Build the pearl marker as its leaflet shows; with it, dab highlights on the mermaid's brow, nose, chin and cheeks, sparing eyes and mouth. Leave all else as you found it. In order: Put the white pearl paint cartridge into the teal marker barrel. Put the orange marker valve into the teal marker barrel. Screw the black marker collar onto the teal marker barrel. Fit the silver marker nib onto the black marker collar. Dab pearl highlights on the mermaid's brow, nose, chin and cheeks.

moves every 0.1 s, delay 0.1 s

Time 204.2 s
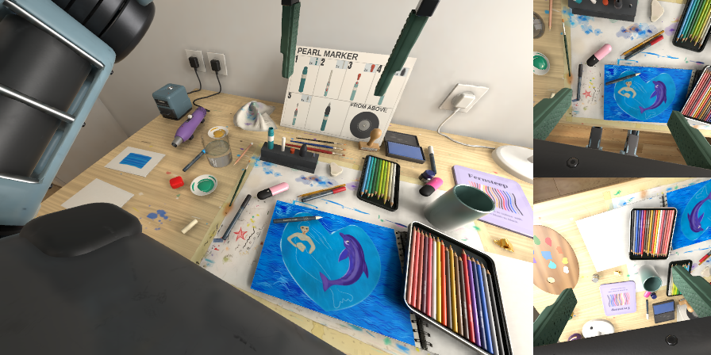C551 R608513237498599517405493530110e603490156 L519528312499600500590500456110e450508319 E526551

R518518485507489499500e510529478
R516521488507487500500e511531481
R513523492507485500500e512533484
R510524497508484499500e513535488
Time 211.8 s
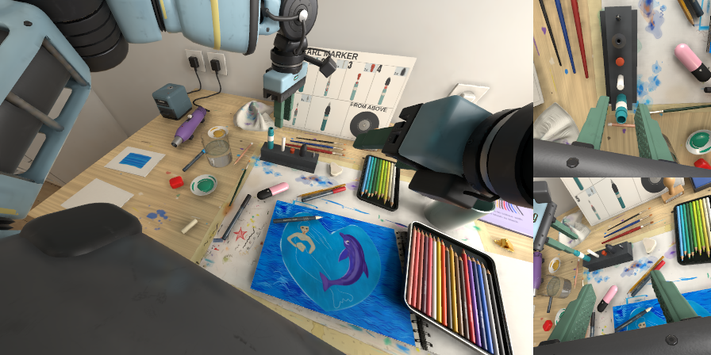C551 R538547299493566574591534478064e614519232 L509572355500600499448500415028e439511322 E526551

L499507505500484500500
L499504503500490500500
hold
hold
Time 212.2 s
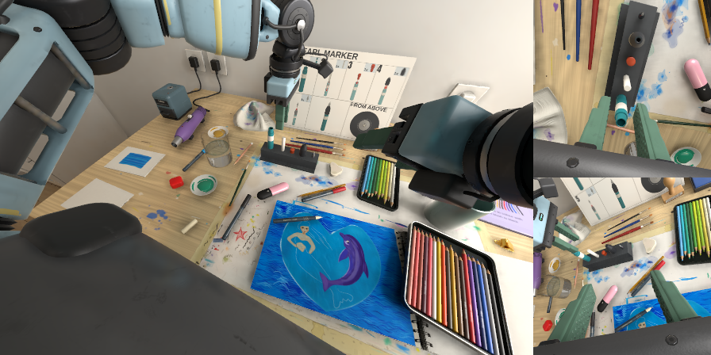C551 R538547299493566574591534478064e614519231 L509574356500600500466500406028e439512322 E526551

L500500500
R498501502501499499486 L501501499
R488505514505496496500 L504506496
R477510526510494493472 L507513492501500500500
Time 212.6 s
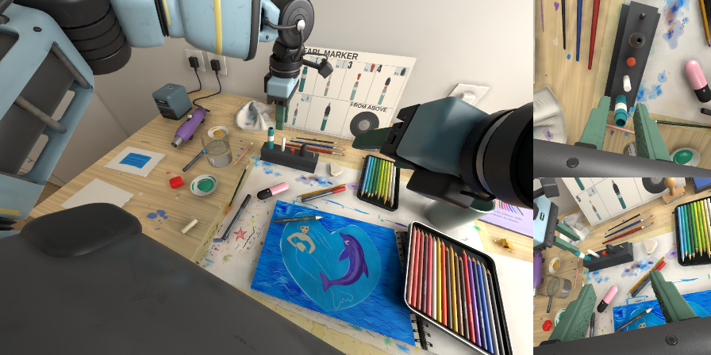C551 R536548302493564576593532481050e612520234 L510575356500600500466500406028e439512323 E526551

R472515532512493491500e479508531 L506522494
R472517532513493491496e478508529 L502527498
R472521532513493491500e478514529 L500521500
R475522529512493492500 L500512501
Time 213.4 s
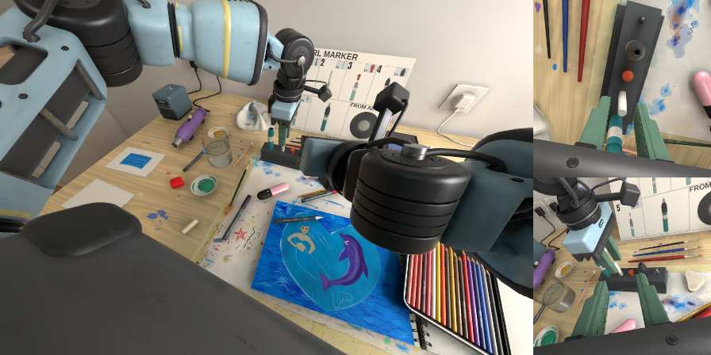C551 R520559320490545589598518502032e600528251 L511586354500600501466501406028e440517324 E526551

R500500500 L500500500
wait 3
L500500500500500500497
hold
hold
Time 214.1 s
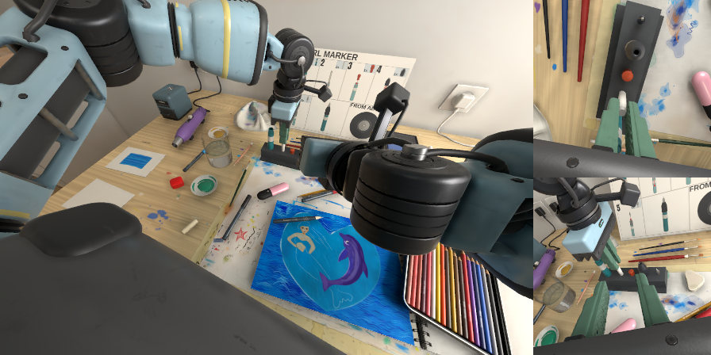C551 R520559320490545589598518502032e600528251 L511586354500600500466500406009e440517324 E526551

R490512512505498497500 L500477500
R479525523509495494500 L499456500
R475532526511493492500 L496449502
R476532525511493492500 L491455503e495480492
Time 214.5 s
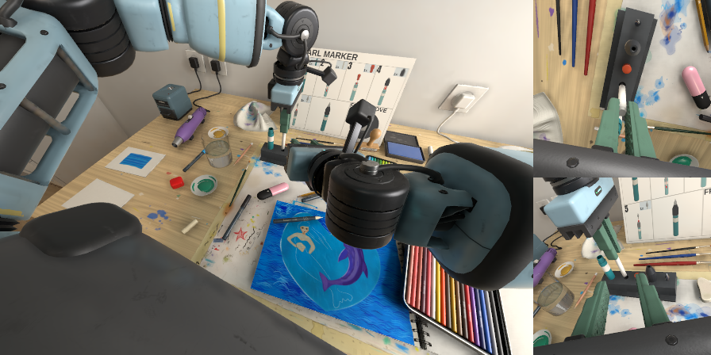C551 R514568328488537592599510509032e594535257 L511572354500600501465501406009e440511322 E526551

R478533524510494493500 L485463505e490483493
R480533522509494494500 L481472506
R487521513506496496500 L483485506
L488497504
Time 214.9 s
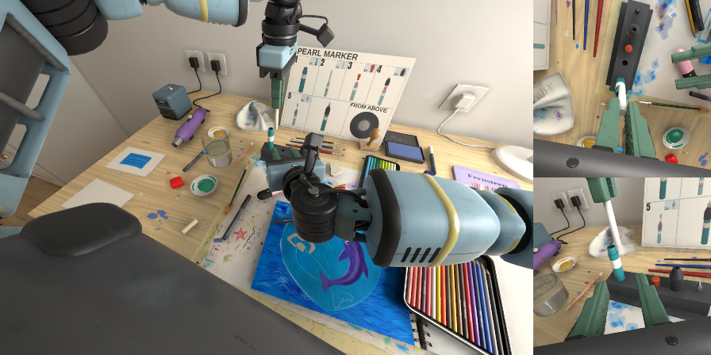C551 R506580336483526595598500518032e586545262 L504559357500600500466500406009e435505320 E526551

R500500500 L494500502e495504502
L498500501
hold
hold
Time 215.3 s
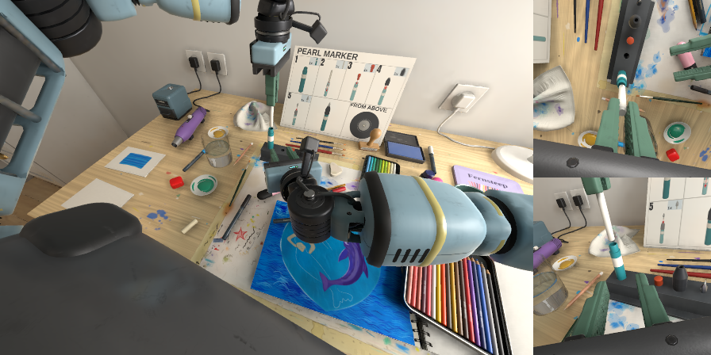C551 R505580336483526595598500518032e586545262 L502559357500600500466500406009e433506320 E526551

L500502500
L499504501
L499508501
L499512500
L500519500
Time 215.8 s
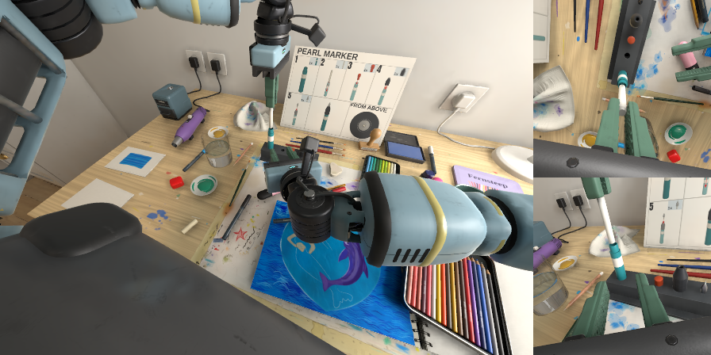C551 R505580336483526595598500518032e586545262 L502561358500600500466500406009e433507321 E526551

L500525500
L500528500
L500527500
L500521500
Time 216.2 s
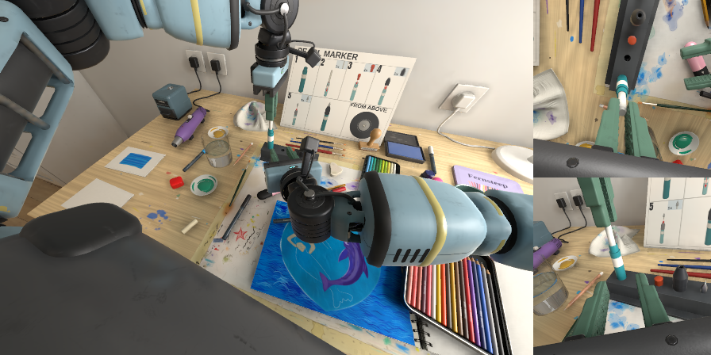C551 R505580336483526595598500518032e586545262 L502572358500600500466500406009e432512323 E526551

L500514500
L500506500
L500502500
hold
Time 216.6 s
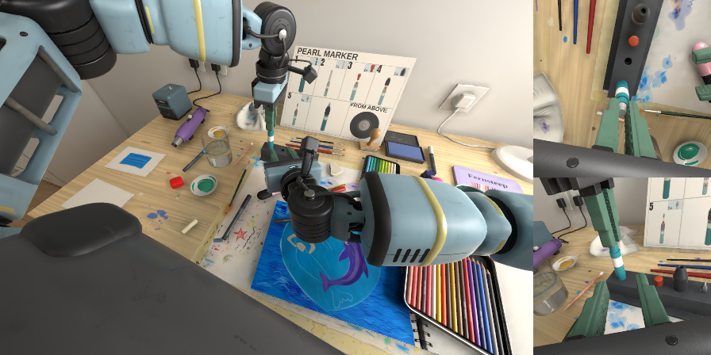C551 R505580336483526595598500518032e586545262 L502577358500600500466500406009e432514323 E526551

hold
L500500500500500500519
hold
hold
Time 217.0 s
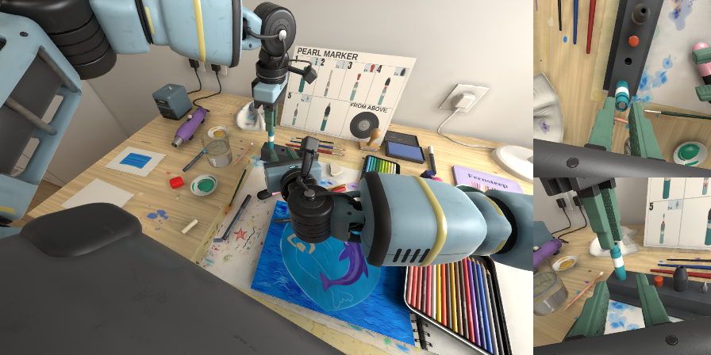C551 R505580336483526595598500518032e586545262 L502577358500600500466500406028e432514324 E526551

hold
L509500497
L525502491
L537508487
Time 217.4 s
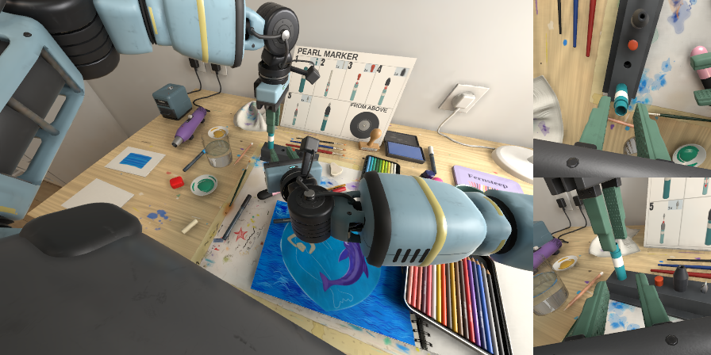C551 R505580336483526595598500518032e586545262 L507578356500600500466500406028e436514324 E526551

L539519487
L528520490
L513510495
R499500500 L503501499
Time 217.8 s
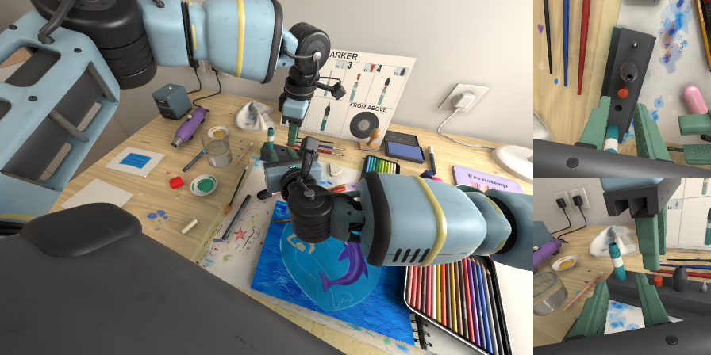C551 R505580336483526595598500518032e586545262 L518584351500600500466500406028e445517323 E526551

hold
hold
L500518500
L500532500e503512503
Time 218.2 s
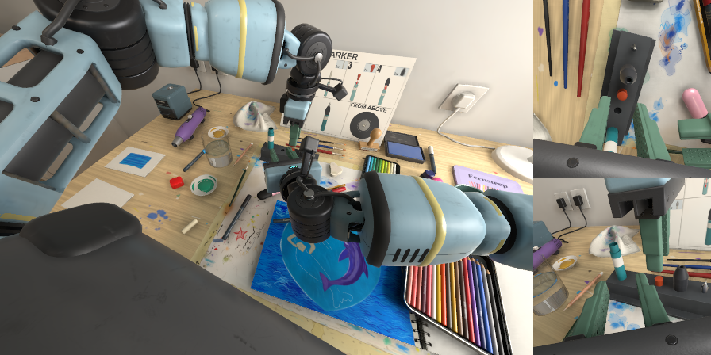C551 R505580336483526595598500518032e586545262 L519587352500600501466501406028e446519324 E526551

L500528500
L500513500
hold
L500501500
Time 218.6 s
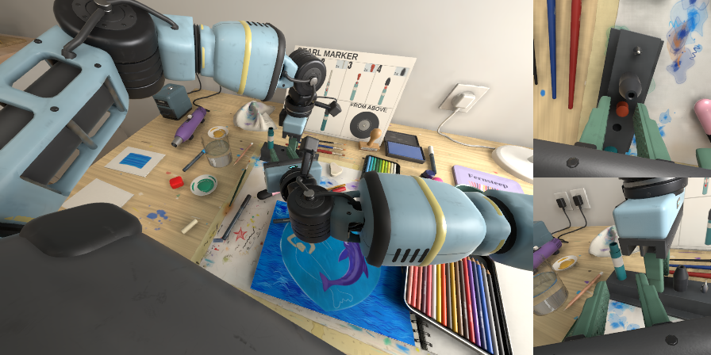C551 R505580336483526595598500518032e586545262 L518594351500600500465500406028e447522325 E526551

hold
L500501500500500500472
hold
L500500500
hold
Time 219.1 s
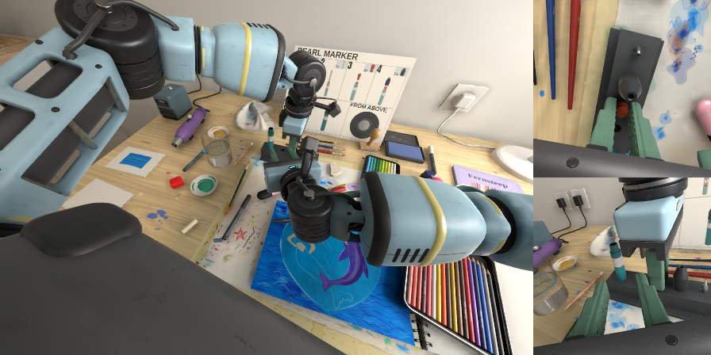C551 R505580336483526595598500518032e586545262 L519595351500600500466500406012e447522324 E526551

hold
hold
L500478500
L498456500
L489450503
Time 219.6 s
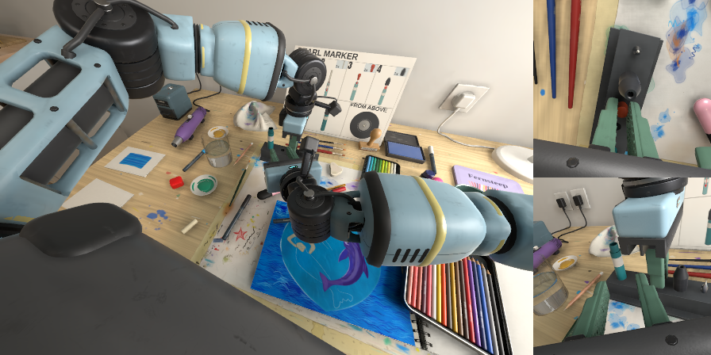C551 R505580336483526595598500518032e586545262 L519591351500600500465500406012e447520324 E526551

L478458507
L470471510
L468481511
L474491509
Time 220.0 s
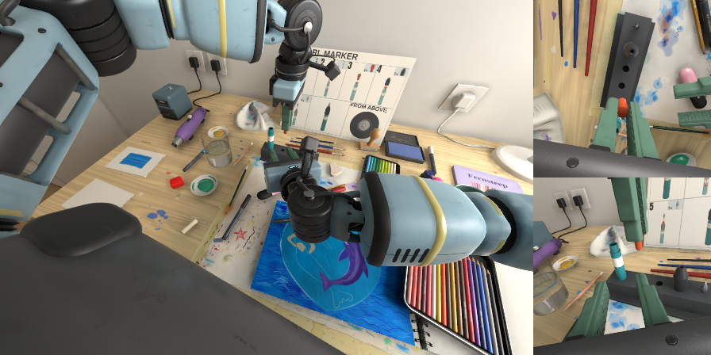C551 R505580336483526595598500518032e586545262 L509572355500600501466501406012e436512323 E526551

L483498506
L492501503
L498501501
hold
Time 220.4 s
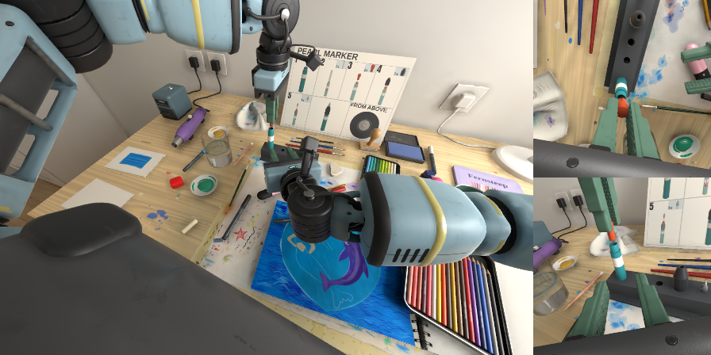C551 R505580336483526595598500518032e586545262 L502571357500600501466500406012e432512323 E526551

hold
L499502501
L499504502
L499508501
L500511500
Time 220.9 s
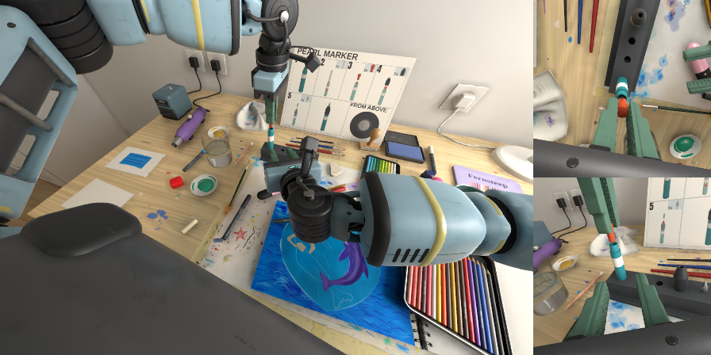C551 R505580336483526595598500518032e586545262 L502572358500600500466500406012e432512323 E526551

L500513500
L500512500e500503501
L500511500e500501500
L500510500
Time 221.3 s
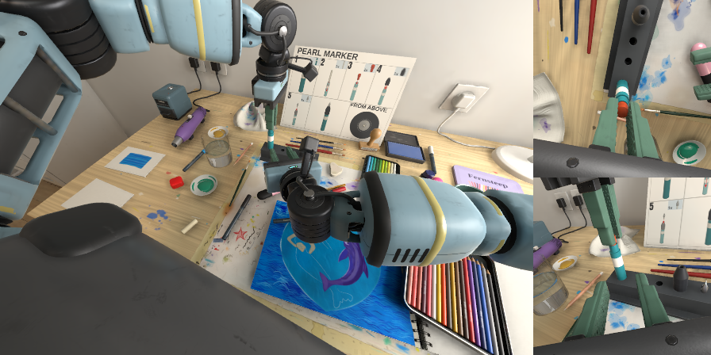C551 R505580336483526595598500518032e586545262 L502577358500600501466501406012e432514323 E526551

L499514500
L499517501
L499518501
hold
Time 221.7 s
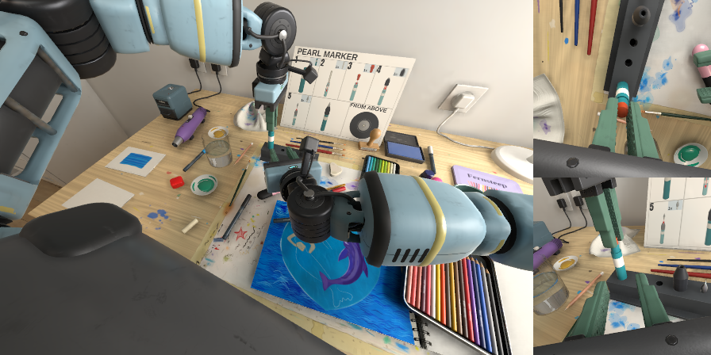C551 R505580337483526595598500518032e586546263 L502577358501600501466502406012e432514324 E526551

hold
L498516500
L498515500
L498511501
L498505501
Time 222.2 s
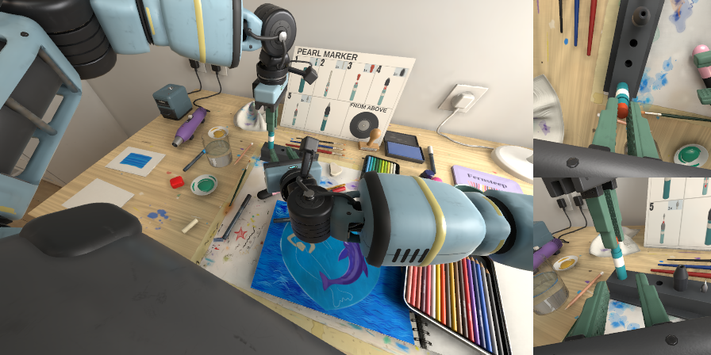C551 R505580337483526595598500518032e586546262 L502578358501600501466502406012e432514324 E526551

L498500501
L499495500
L499494500
hold
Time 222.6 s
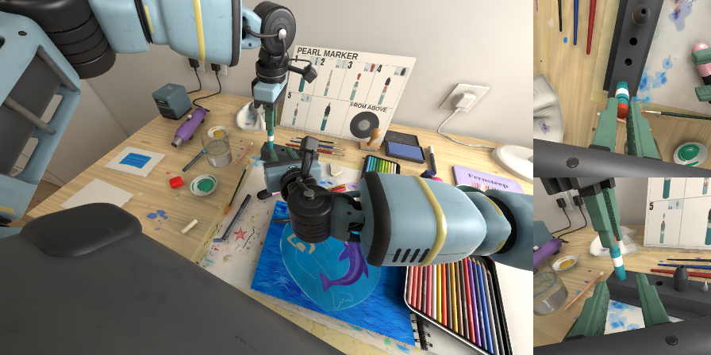C551 R505580336483526595598500518032e586545262 L502576357500600500466500406012e432513323 E526551

hold
hold
L500503500
L500505500500500500522
hold
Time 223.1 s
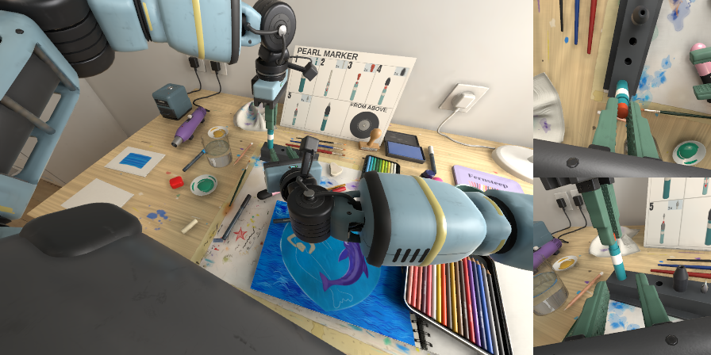C551 R505580336483526595598500518032e586545262 L502576358501600500466501406012e432513323 E526551

hold
hold
L503500499
L515500495
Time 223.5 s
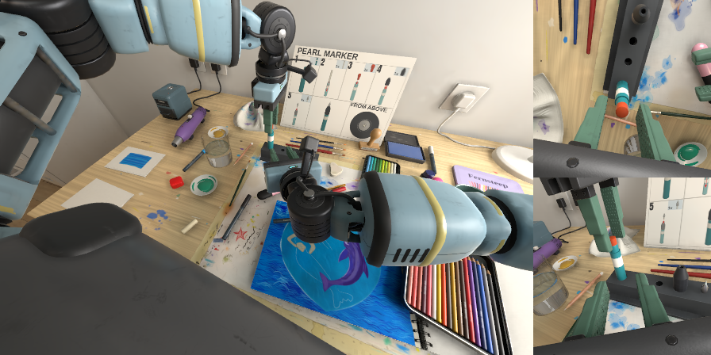C551 R505580336483526595598500518032e586545262 L502577358501600500466500406034e432514323 E526551

L528501491
L536504487
L538507487
L537509487
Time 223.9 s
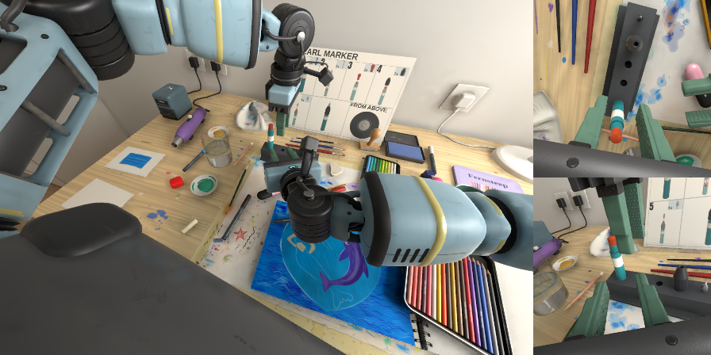C551 R505580336483526595598500518032e586545262 L514578353500600500466500406034e444515323 E526551

L534510488
L521506492
L508503497
hold
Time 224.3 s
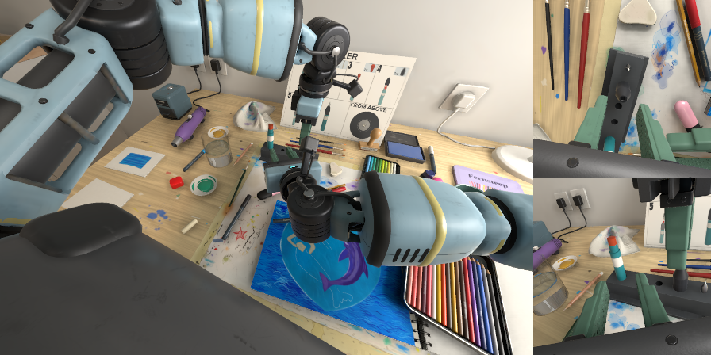C551 R505580336483526595598500518032e585545262 L525582349500600500466500406034e452517322 E526551

hold
L499510500
L499520500
L499524500
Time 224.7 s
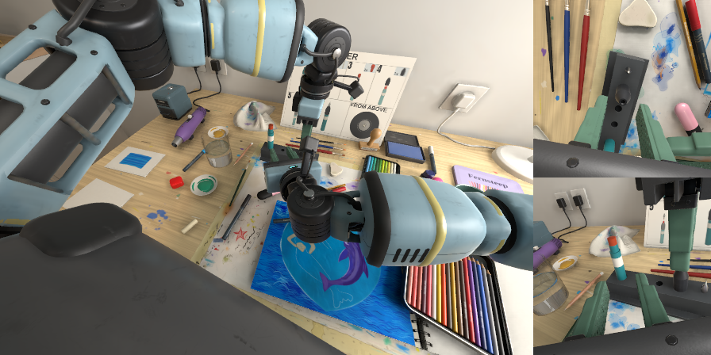C551 R505580336483526595598500518032e586545262 L526585349501600500466500406034e452519323 E526551

L500523500e503506501
L500516499e504504501
L500509499
L500504500500499500500
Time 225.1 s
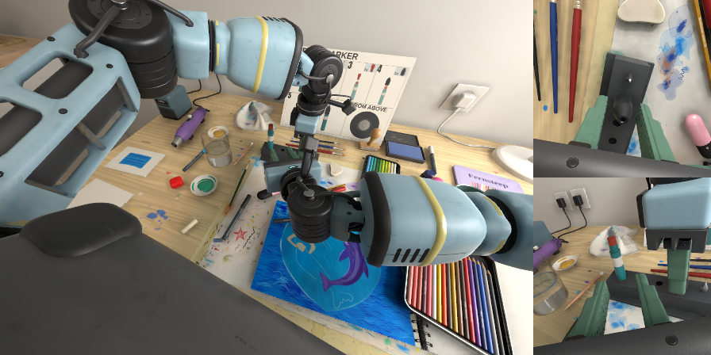C551 R505580336483526595598500518032e586545262 L525593349500600500465500406034e453521323 E526551

hold
hold
L500500500500500500466
hold
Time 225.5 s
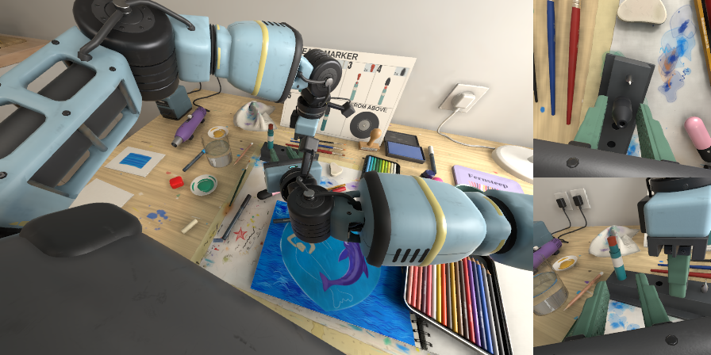C551 R505580336483526595598500518032e586545262 L525593349500600500466500406034e453521323 E526551

hold
hold
hold
hold
L500478500
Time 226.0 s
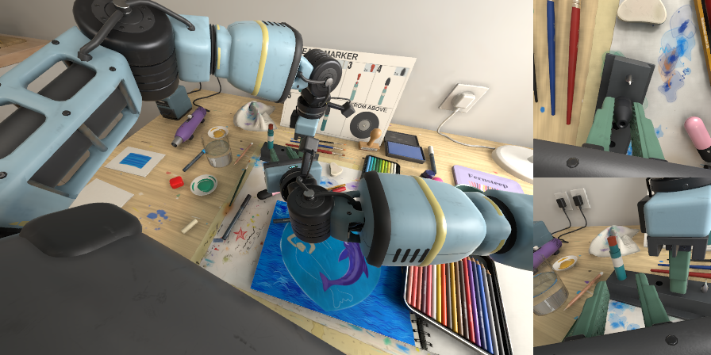C551 R505580336483526595598500518032e586545262 L525593349500600500466500406020e453521323 E526551

L498457501
L486457504
R499502503 L473471508
R493510519500501500500 L466476512
